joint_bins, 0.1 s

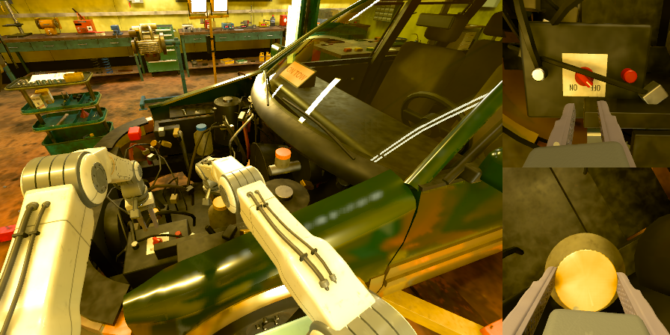R joints -12 83 39 -16 48 56, 920 -100 810, 23 -16 -96, -57 -82 0, 67. L joints -2 64 68 0 48 9, 830 167 862, 0 0 -100, 12 -99 0, 25. Torso joints 761. Camera 243 -26 1516, 76 -23 -61, -30 -96 0

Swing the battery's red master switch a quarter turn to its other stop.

128 128 128 128 128 128 182 128 132 123 128 131 129 79 128
